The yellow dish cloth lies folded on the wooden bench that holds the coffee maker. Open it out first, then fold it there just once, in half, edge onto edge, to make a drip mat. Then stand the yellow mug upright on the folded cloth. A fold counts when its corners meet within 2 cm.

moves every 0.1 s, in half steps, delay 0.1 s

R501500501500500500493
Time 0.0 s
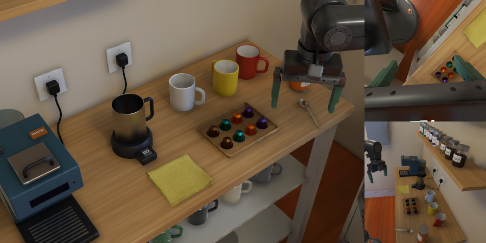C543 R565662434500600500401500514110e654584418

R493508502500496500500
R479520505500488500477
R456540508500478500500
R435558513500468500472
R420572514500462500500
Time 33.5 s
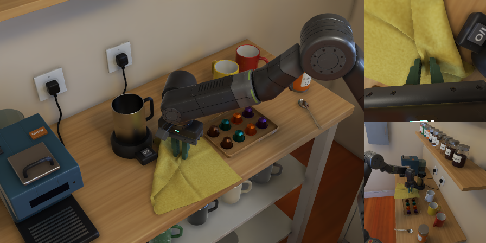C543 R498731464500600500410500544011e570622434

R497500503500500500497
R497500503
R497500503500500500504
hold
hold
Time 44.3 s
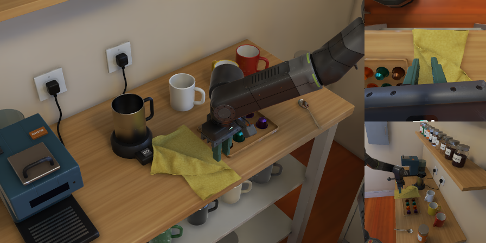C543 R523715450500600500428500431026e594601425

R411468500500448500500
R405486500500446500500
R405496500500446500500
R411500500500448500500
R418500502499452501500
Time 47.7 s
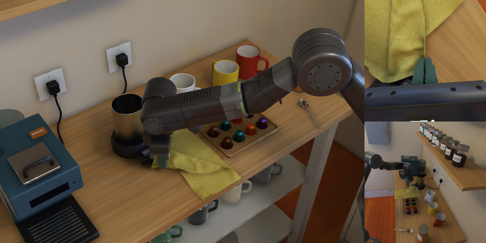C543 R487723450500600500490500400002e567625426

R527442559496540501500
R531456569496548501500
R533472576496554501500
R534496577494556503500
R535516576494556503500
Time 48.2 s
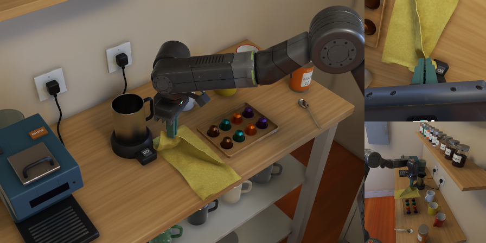C543 R494710468497600496448495415002e576617437

R531530569496552501500
R527536559497544503500
R522542546499528501500
R518542536499512501500
R513544529500506500500
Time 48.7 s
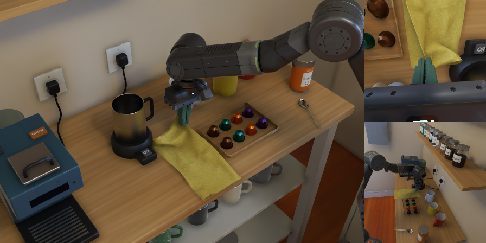C543 R500718483493600495421492439002e577619444

R510542524
R509538514500502500500
R506528506501502501510
R504514501
R503504500500500500500
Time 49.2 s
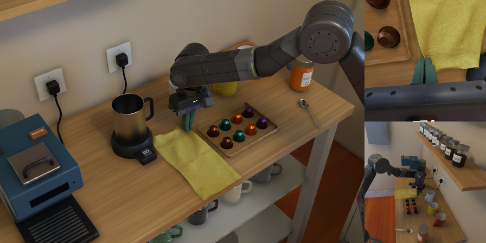C543 R503729489493600495419491442002e574623448

hold
R501498499
hold
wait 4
R501478501
R503456503500500500510
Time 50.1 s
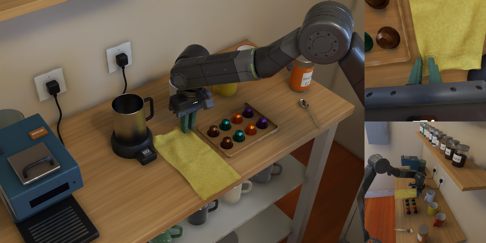C543 R503729488493600495419492442012e574623448

R507438510
R515428522500500500530
R525418538
R532414550500500500525
R541424564
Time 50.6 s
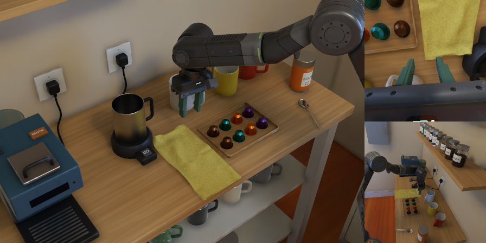C543 R505713493493600495419491442042e580617449

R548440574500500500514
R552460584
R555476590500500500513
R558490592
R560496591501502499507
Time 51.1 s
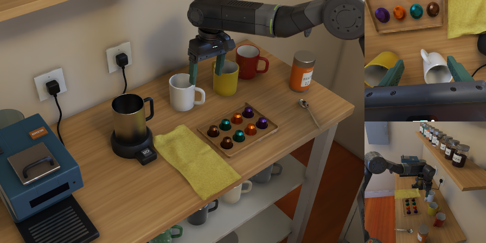C543 R519699517493600495419491442087e589615460

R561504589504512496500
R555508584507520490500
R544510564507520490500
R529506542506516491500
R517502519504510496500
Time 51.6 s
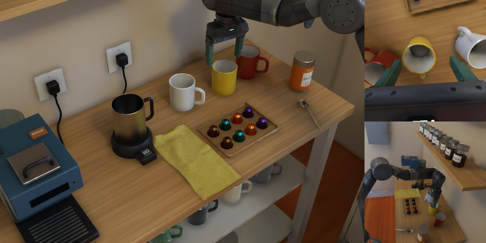C543 R532701537498600498413497451094e591619469

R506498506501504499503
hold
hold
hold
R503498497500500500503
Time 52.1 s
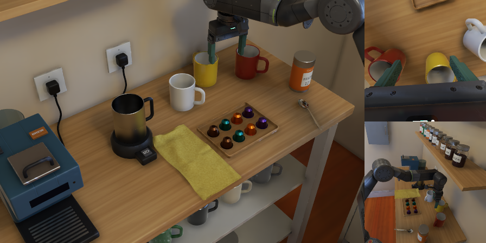C543 R534701540500600500411500455094e590620470

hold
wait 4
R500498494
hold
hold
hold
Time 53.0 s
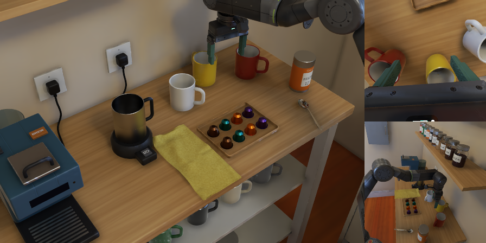C543 R533701539500600499411500455097e590619470

R495500479501498501497
R486504456501496501500
R476508430501494499500
R467514410500492500492
R461516393500492500500
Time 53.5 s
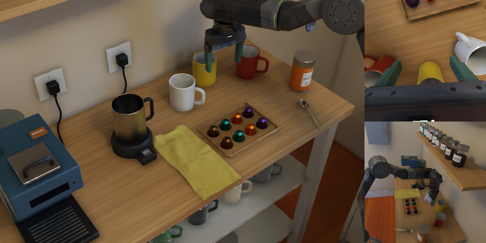C543 R528703526500600500413500451088e590615462

R460516383500492500496
R458516382500490500500
R458518382500490500496
R458520385499490501500
R458522385499490501500
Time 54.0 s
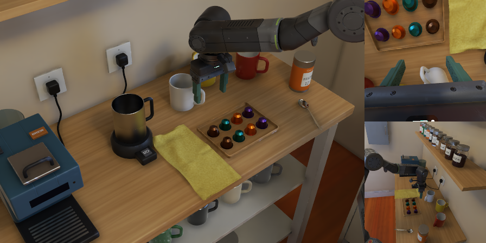C543 R517709495500600500417500444080e586611446

R458530390500492500500
R458538396500494500497
R462552407
R467562421
R478564445
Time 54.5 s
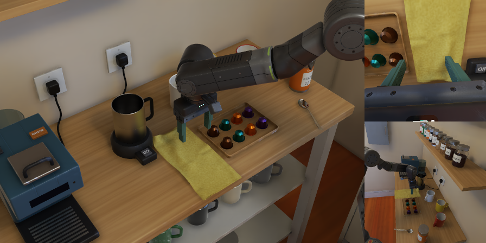C543 R507719470500600501420501440077e581613436

R487556471
R494540489
R500526497
hold
R504502501
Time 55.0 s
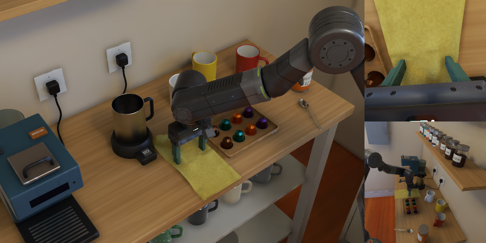C543 R504731464500600500420500440077e574618433

R508500500
R516500498
R518500498
R517500500
R511500500
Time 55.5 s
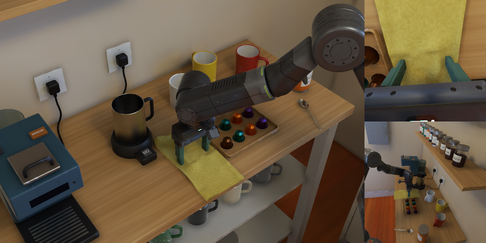C543 R507731464500600500420500440077e575617433

hold
hold
R501482501
R501462501
R503442511
R506434528500500500504
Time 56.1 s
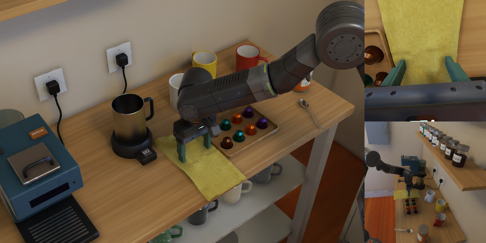C543 R508726464500600500420500440077e579614433

R509428554
R510430576500500500507
R512436592
R515444600500500500510
R516456607
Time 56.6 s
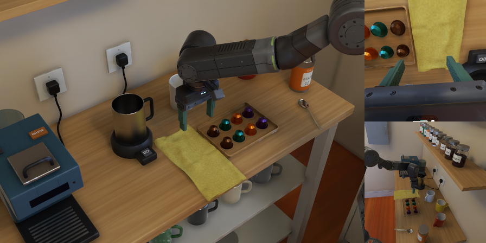C543 R510709479500600500420500440084e584611439

R518468611
R516480616
R516484616500500500504
R516488616
R518490617
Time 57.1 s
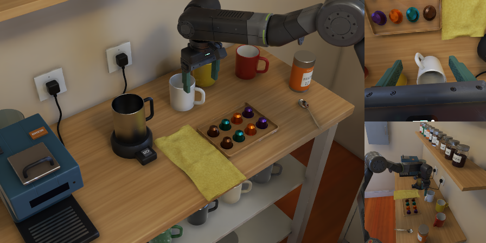C543 R513701510500600500420500440091e583617454

R516494616
R516496613500500500504
R515500603
R513504590
R510506568
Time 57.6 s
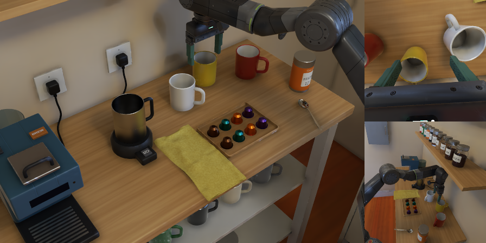C543 R517700541500600499420499440095e579633473

R508504544
R505500518
hold
hold
R500514500
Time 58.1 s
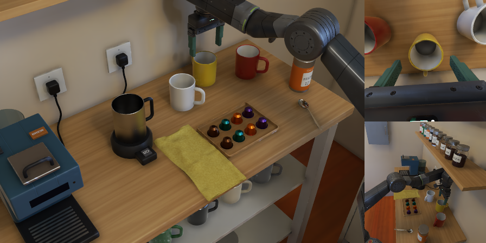C543 R518701551500600499420500440095e577644480

R500532500
R500544497
R500546497
R501548499
R501548499
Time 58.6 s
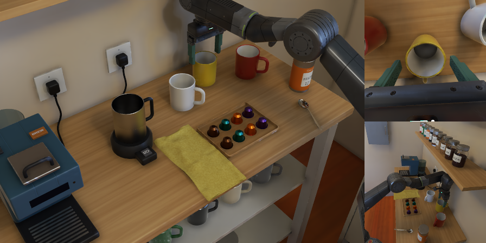C543 R518711552500600499420500440095e577646481

R503542497
R501534496
R501516499
R501504499
hold
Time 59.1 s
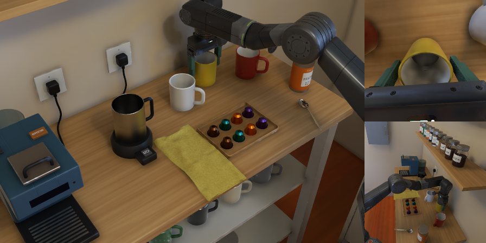C543 R518720552500600499420500440095e576647481

R503496497501500501460
R503496497501500501460
R503496497500500500460
R501500499500500500460
R501500499500500500490
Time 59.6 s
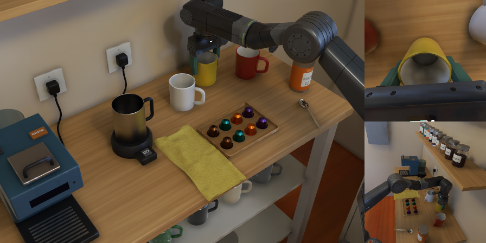C543 R518720552500600500420500440079e576646481

R501500499500500500490
R501500499500500500490
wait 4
R501480499
R503460497
R508438489
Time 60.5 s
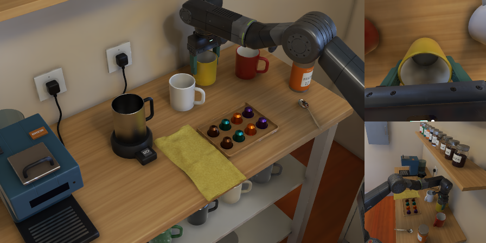C543 R518716552500600500420500440079e577646481

R518430476
R533440451
R550462431
R559480418
R561488414
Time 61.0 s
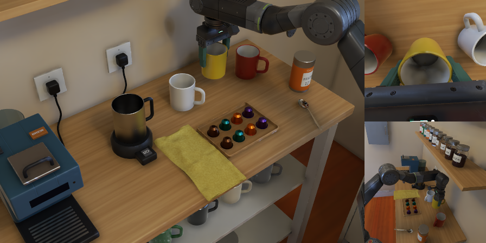C543 R526705541500600500420500440079e584629473

R552494409
R542494404
R525494399
R508494397
R487496398
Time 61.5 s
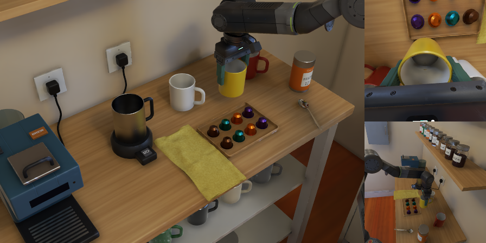C543 R536704513500600500420500440079e597606454

R471496403
R459496405
R453498408
R449498412
R449498412
